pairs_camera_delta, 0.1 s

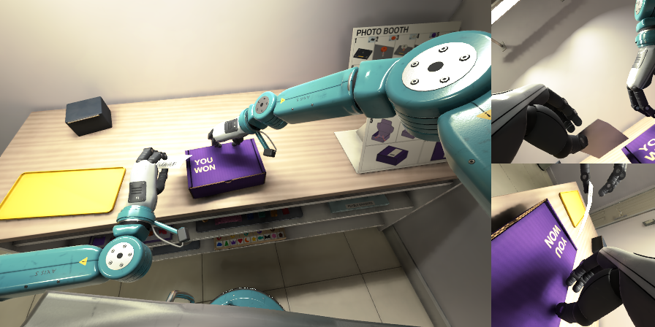R -58 -63 637, -8 21 98, -100 -1 -8, 30, tips 16 25 124, 21 69 126, 4 69 125. L -203 2 501, -1 -33 94, 11 94 33, 15, tips 15 -32 124, 21 -62 125, 4 -62 125. Base. Head 5 54. Camera 564, 0 -58 -81

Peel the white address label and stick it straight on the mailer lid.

R: position x=+2 y=+3 z=+7 rotation rx=-0.2 ry=-0.4 rz=+0.1 grip=+5 thumb thumb_x=+1 thumb_y=-6 thumb_z=+1 index index_x=+0 index_y=+0 index_z=+0 middle middle_x=+0 middle_y=+0 middle_z=+0 | L: position x=-1 y=-1 z=+1 rotation rx=+0.0 ry=-0.2 rz=-0.1 grip=+1 thumb thumb_x=+0 thumb_y=+1 thumb_z=+0 index index_x=+0 index_y=+0 index_z=+0 middle middle_x=+0 middle_y=+1 middle_z=+0 | base forward=+0 left=+0 turn_left=+0.0 | head pan=-0.1 tilt=+0.0
